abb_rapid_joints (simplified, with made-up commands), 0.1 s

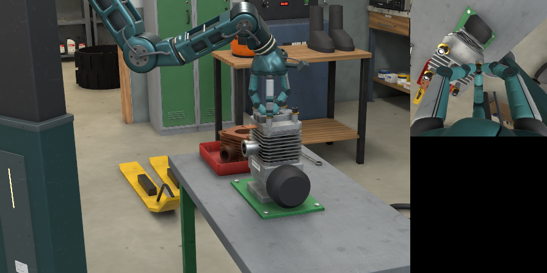R joints 69 25 91 24 -84 145, 297 -430 259, 0 0 -100, -87 49 0, 12, tips 0 -15 151, 12 7 151, -12 7 152. Torso joints 828. Base. Camera -1030 -1164 664, 78 55 -30, 57 -82 -3
MoveAbsJ [68.5,24.9,90.8,24.0,-83.6,145.0], v10, fine, tool0;
g_MoveTo 11.9;
Set_thumb [0.0,-14.5,150.6];
Set_index [12.5,7.2,150.9];
Set_middle [-12.0,6.9,151.6];
Set_torso [828.5];
Set_base [0.0,0.0,0.0];

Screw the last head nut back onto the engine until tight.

MoveAbsJ [71.0,29.3,83.2,36.6,-94.5,120.3], v600, fine, tool0;
g_MoveTo 16.0;
Set_thumb [0.0,-18.5,152.6];
Set_index [15.5,9.2,152.9];
Set_middle [-13.0,7.9,152.6];
